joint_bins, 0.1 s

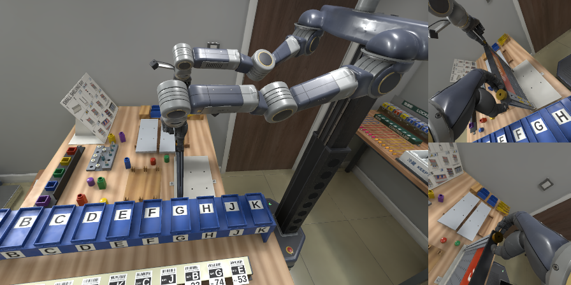R joints -29 79 53 23 -88 -99 97, 646 -126 1190, 0 0 -100, 1 -100 0, 32, tips 15 23 125, 24 70 126, 6 71 126, -10 41 60, -22 40 55. L joints 5 77 27 19 10 -102 -98, 646 194 1190, 0 0 -100, -1 100 0, 31, tips 15 -23 125, 24 -70 126, 6 -69 125, -10 -43 56, -22 -42 51. Torso joints 821. Base. Camera 657 729 1610, -18 -77 -61, -98 15 10

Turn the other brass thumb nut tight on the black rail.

125 126 127 135 128 131 120 87 128 128 128 128 128 128 128 128 128 128 128 128 128 127 129 126 124 129 137 128 127 133 86 128 128 128 128 128 128 128 128 128 128 128 128 127 128 127 128 128 128 128
